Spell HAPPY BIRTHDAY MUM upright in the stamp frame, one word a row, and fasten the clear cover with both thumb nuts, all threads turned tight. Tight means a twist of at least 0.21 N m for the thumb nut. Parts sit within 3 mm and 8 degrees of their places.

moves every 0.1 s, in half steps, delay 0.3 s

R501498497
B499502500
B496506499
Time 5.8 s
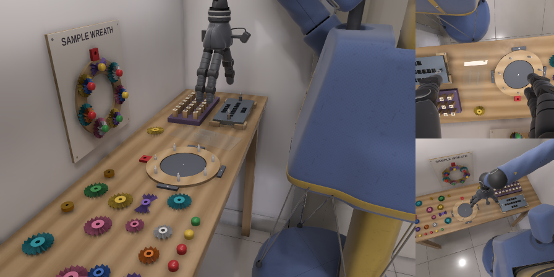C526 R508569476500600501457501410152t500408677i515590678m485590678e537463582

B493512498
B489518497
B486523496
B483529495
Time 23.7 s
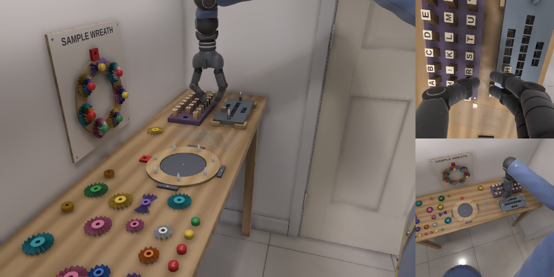C526 R498598533504600500596496474016t500480676i515518677m485519678e601484515

R427502487501502504500
R445504490501502504500
R468508495
R488510496
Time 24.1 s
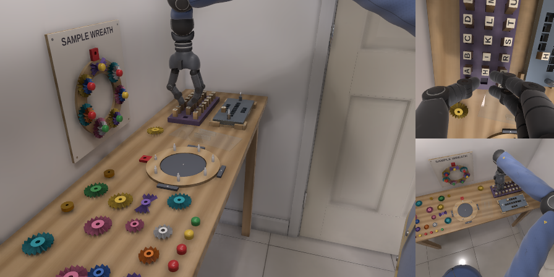C526 R478598530503600500596497472016t500480676i515518677m485519678e582485508

R499506496
R501500497
hold
hold
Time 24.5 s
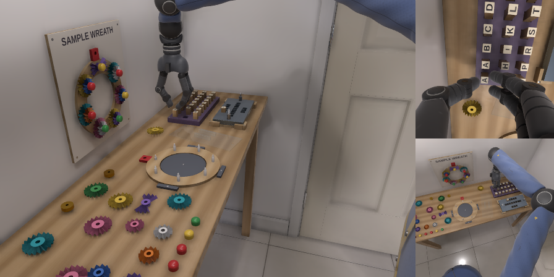C526 R470600529501600500596499471016t500480676i515518677m485519678e575488506

R499504498
R499512498
R501514497
R501510497t500504500i500497500m500496500
R500506496m500495500
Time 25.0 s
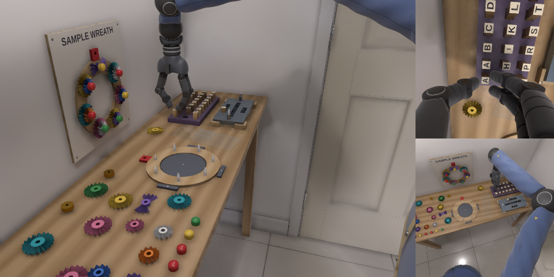C526 R469601529501600500596499471016t500480676i515518677m485519678e575488506

Rt500504500i500496501m500495500
R499498498t500499500i500496501m500499500
Rt500501500i500501500m500499500
R499496498t500504499i500499499m500497499
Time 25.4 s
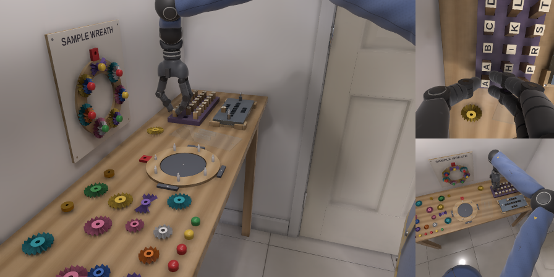C526 R469604529501600500596499471012t500482676i515516677m485517678e574490507

R501492497t500506498i500498498m500495498
R501478497
R501462497t500505498i500497499
R506450498m500495498
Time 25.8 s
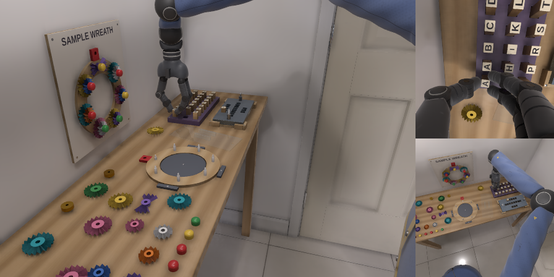C526 R469604529501600500596499471010t500483677i515515678m485516678e574490506

R515448501501500502500
R539462507499500503500m500494498e543482514
R564480512498500505500e569490530
R584492518496500506500e594502542
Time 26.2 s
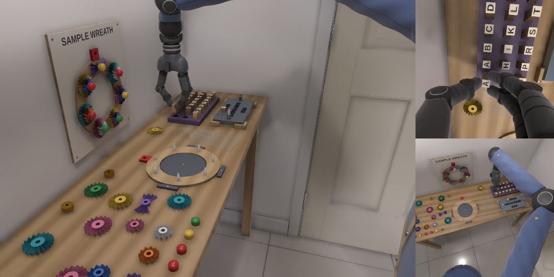C526 R470598529501600500596499471008t500484676i515514677m485515678e576487506

R592496519494500507500t500505498e608510543
R594498518494500507500e608514539
R594496518494500507500e609516534
R592496519494500507500e605518529
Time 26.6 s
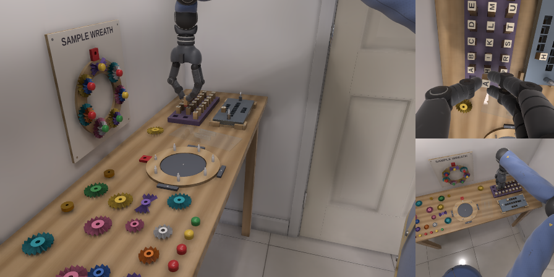C526 R482593532497600499596503471008t500484676i515514677m485515678e592483512

R586496519494500507500e598520523
R574498515496500506500e585520517
R560502512495500504500
R538508505
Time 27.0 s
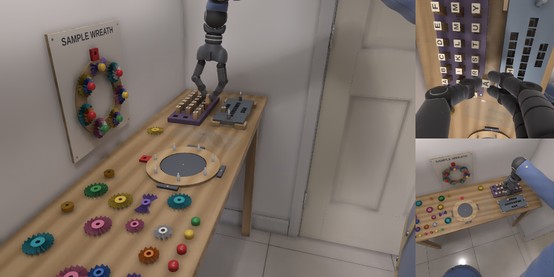C526 R503593537491599495595507471008t500484676i515514677m485515678e618485520

R520518501498500501500
R506518500
R504516499
R501506497
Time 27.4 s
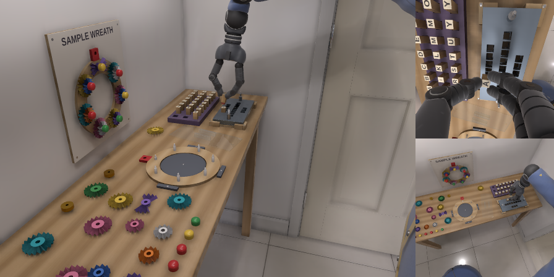C526 R516594540487599492595510470008t500484676i515514677m485515678e634489523

hold
hold
hold
R501498497500498500500
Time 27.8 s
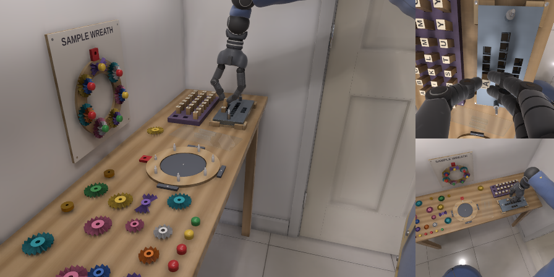C526 R517598541487599491595510470008t500484676i515514677m485515678e635491524

R501502497502492499500
R501506497504484500500
R499506496504484500500
R499506496503490501500
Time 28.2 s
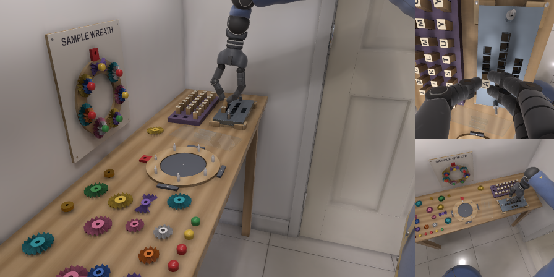C526 R518598541487599491595510472008t500484676i515514677m485515678e635491524

R499506496
R500506496500500500500
R501504497
R502500499
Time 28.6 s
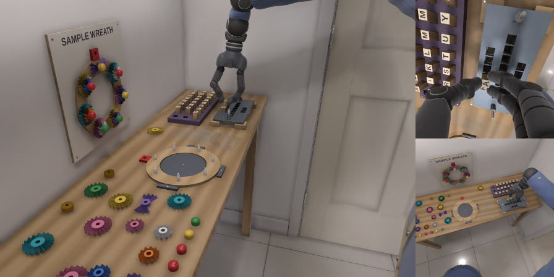C526 R517600541488599492598511481008t500484676i515514677m485515678e634491524

R504498499501500497500
R499500496507500491500
R493500492511500483500
R490500489511500479500e421472482
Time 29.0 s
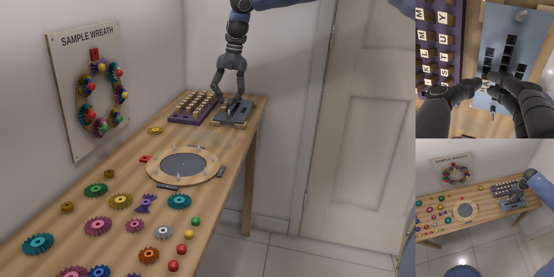C526 R517602541488599492598510481008t500484676i515514677m485515678e634492524

R490498491512500481500t500503499m500496498
R495496493508500488500t500501500i500499500m500499500
Rt500499500i500501500m500501500
R502496499t500498500i500503500m500502500
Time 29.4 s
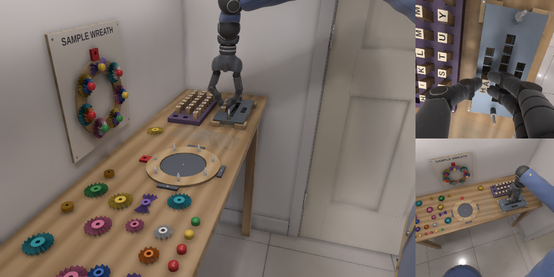C526 R516602540500600499598500481008t500484676i515514677m485515678e623488522

Rt500497500i500503500m500502500
hold
Rm500501500
Ri500501500m500501500
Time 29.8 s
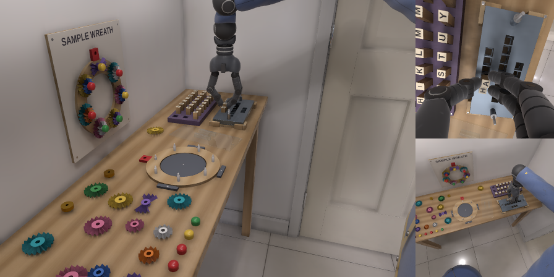C526 R516602540503600502598497481011t500482676i515516677m485517678e618486520

Rt500499500i500502500
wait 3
R499482496
R493470492
R477472483500502500500
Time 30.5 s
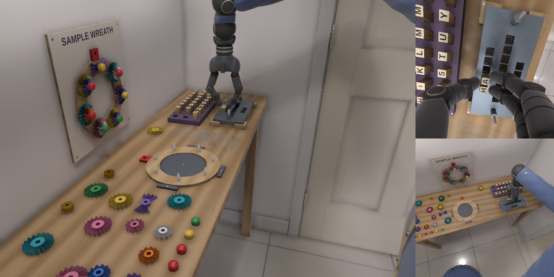C526 R516602540503600502598497481016t500480676i515519678m485519678e618486520

R458482473501506502500
R440492460501508502500
R429496454498508501500
R425496453499508503500e430502483
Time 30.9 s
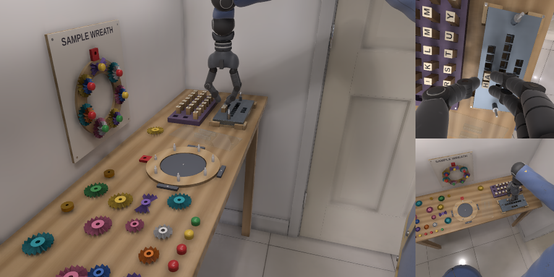C526 R513598538503600502598497481016t500480676i515519678m485519678e616484519

R431496457499508503500
R446500463499506503500
R459506470499504503500
R477510483501502502500
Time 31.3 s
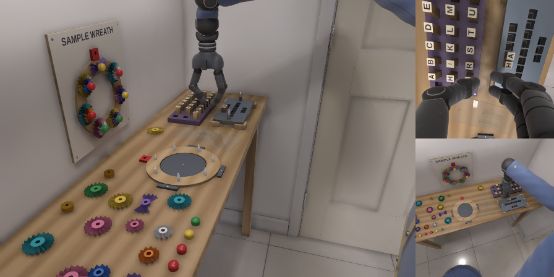C526 R498598529502600501597498475016t500480676i515519678m485519678e603483516

R491510493501502502500
R499506496
hold
hold
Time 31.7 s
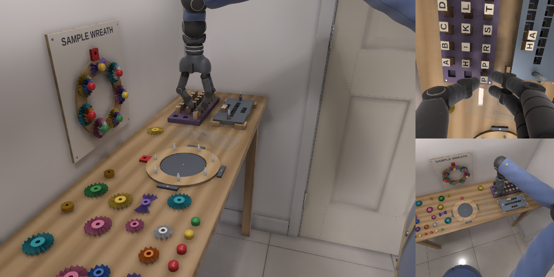C526 R489599523501600501596499471016t500480676i515519678m485519678e595485514

hold
R499504498
R499512498
R501514497
R501512497t500504500i500497500m500495499
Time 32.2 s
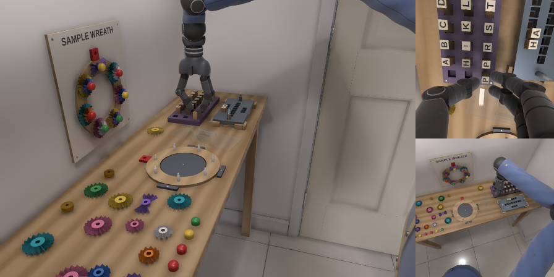C526 R489600523501600500596499471016t500480676i515519678m485519678e595486514

R501506497i500496500m500494499
R499502496t500504500
Rt500499500i500496500m500501500
Rt500499500i500499500m500501500
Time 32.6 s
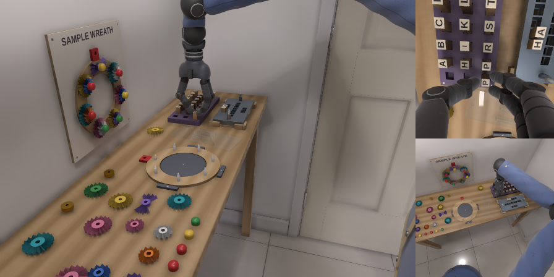C526 R489604523501600500596499471015t500480676i515519678m485518678e594488515

R499496498t500503499m500498499
R499492498t500506498i500499499m500496499
R501478497t500505498i500498499
R501462497
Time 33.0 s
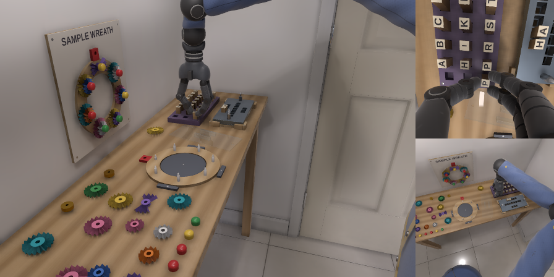C526 R488605523501600500596500471011t500482677i515515678m485516678e594488515

R504450500t500503499m500496499
R513448506e513476495
R533462520497500503500e537488508
R551478534496500506500e565504521
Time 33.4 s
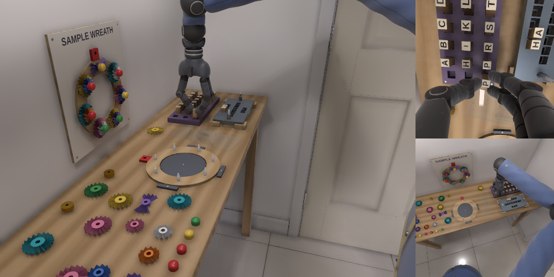C526 R488601523500600500596500471009t500484676i515515678m485516678e595486514

R569494549495500508500e586518530
R577496552493500509500i500497499m500496498e597522530
R577496552493500509500e595524527
R571498548495500508500e584524520
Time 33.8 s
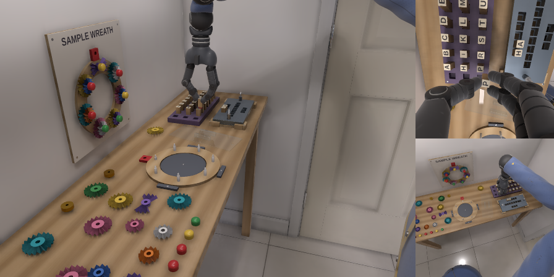C526 R495593528498600499596502471009t500484676i515515678m485515678e604483516

R562500541495500508500t500504499i500498499m500496499e571520514
R548500531496500506500e555522511
R531508520499500503500e531522510
R516518509e513518506
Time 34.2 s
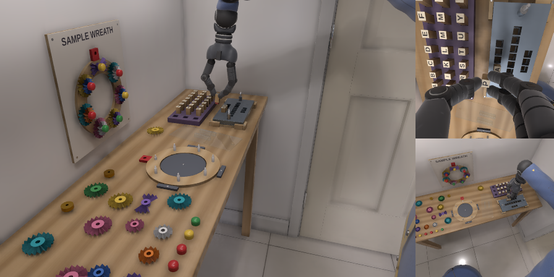C526 R511593540491599494595507471009t500483676i515514677m485515678e626487522

R507520502500500500500e501514504
R502514499
R501506497
hold
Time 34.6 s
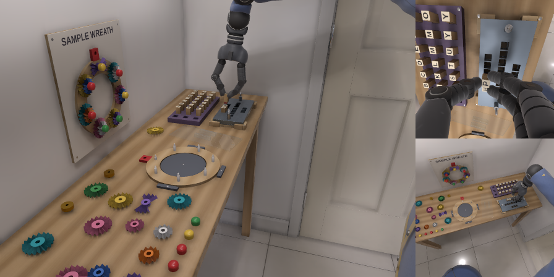C526 R518595545487599492595510471008t500484676i515514677m485515678e634490523

hold
hold
R499498496501494502500
R500502496500486504500
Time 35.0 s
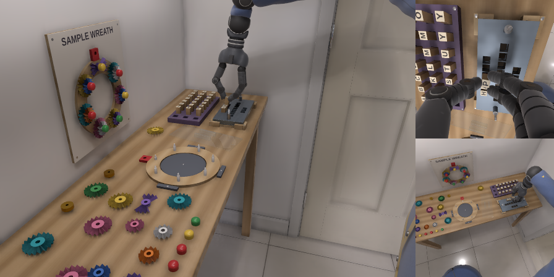C526 R519598546487599491595510470008t500484676i515514677m485515678e635491524

R503506497498482505500
R501508497499486503500
R497506497501494502500
R497504497
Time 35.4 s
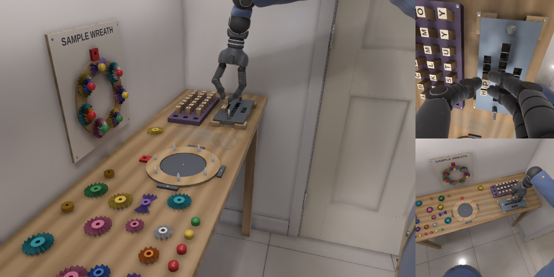C526 R519599545486599491596511475008t500484676i515514677m485515678e636492524

R501504497i500499500m500495498
R503502497
R504500499
R501500497504500494500
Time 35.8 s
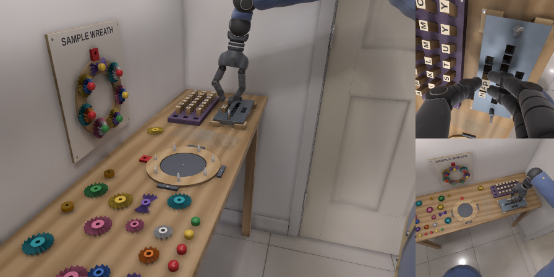C526 R518601545486598489598512482008t500484676i515514677m485515678e636493524

R495500493510500486500
R488500490512500481500i500498499m500494498
R488500490513500478500m500495498
R493498494509500484500t500502499i500499500m500498499
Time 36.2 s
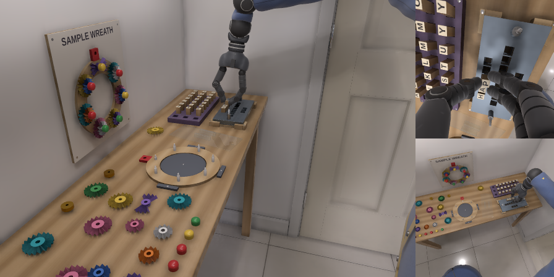C526 R519602545487599490598511482008t500484676i515515678m485515678e635493524

Rt500499500i500501500m500501500
Rt500498500i500502500m500502500
Rt500497500i500504500m500503500
Ri500503500
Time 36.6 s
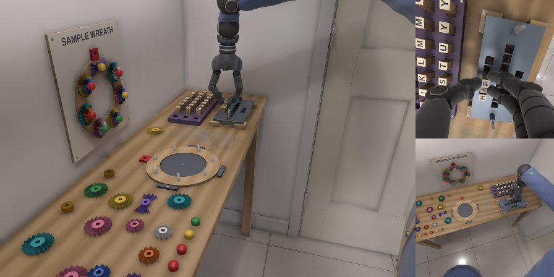C526 R517602544500600498598499482008t500484676i515514677m485515678e621488521

hold
Rt500499500
R501498497
Ri500501501
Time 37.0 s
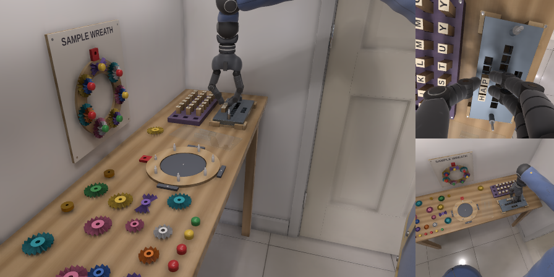C526 R517602544501600499598499482014t500481676i515517677m485518678e621488521

hold
hold
R498478494
R490464491502502499500
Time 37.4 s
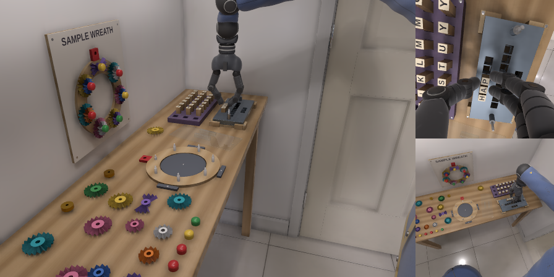C526 R517603544501600499598499482016t500480676i515519678m485519678e621488521

R464470479502504499500e464486490
R439484467502508499500e439492486
R421494459502510499500e426500485
R416498457502510499500e421504482
